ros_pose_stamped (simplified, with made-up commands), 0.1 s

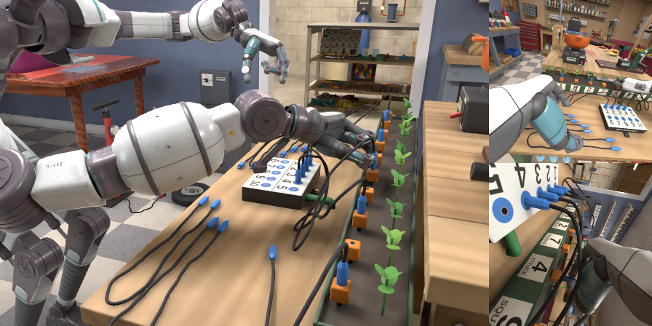R 1037 -47 116, 93 -1 -38, 5 100 8, 0, tips 24 43 134, 27 68 136, 9 56 78. L 692 286 192, 18 -62 -76, -96 -28 0, 50, tips 21 -9 153, 21 -106 154, 8 -54 93. Base. Camera 1084 -857 409, -35 86 -37, 93 37 0
right_pose: {position: {x: 1.0365, y: -0.0470, z: 0.1159}, orientation: {x: 0.044, y: 0.829, z: 0.021, w: 0.557}}
right_gripper: {position: 0.0000}
right_thumb: {thumb_x: 0.0242, thumb_y: 0.0428, thumb_z: 0.1335}
right_index: {index_x: 0.0273, index_y: 0.0678, index_z: 0.1360}
right_middle: {middle_x: 0.0086, middle_y: 0.0560, middle_z: 0.0783}
left_pose: {position: {x: 0.6917, y: 0.2864, z: 0.1924}, orientation: {x: 0.751, y: -0.563, z: 0.276, w: 0.207}}
left_gripper: {position: 0.0503}
left_thumb: {thumb_x: 0.0213, thumb_y: -0.0094, thumb_z: 0.1534}
left_index: {index_x: 0.0212, index_y: -0.1060, index_z: 0.1544}
left_middle: {middle_x: 0.0082, middle_y: -0.0542, middle_z: 0.0929}
base: {forward: 0.0000, left: 0.0000, turn_left: 0.000}

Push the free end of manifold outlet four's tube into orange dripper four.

right_pose: {position: {x: 1.0369, y: -0.0467, z: 0.1111}, orientation: {x: 0.044, y: 0.830, z: 0.021, w: 0.556}}
right_gripper: {position: 0.0005}
right_thumb: {thumb_x: 0.0277, thumb_y: 0.0640, thumb_z: 0.1226}
right_index: {index_x: 0.0324, index_y: 0.0465, index_z: 0.1208}
right_middle: {middle_x: 0.0085, middle_y: 0.0560, middle_z: 0.0782}
left_pose: {position: {x: 0.6922, y: 0.2865, z: 0.1922}, orientation: {x: 0.751, y: -0.563, z: 0.276, w: 0.207}}
left_gripper: {position: 0.0498}
left_thumb: {thumb_x: 0.0219, thumb_y: -0.0096, thumb_z: 0.1532}
left_index: {index_x: 0.0213, index_y: -0.1061, index_z: 0.1544}
left_middle: {middle_x: 0.0081, middle_y: -0.0537, middle_z: 0.0925}
base: {forward: -0.0001, left: 0.0000, turn_left: 0.000}
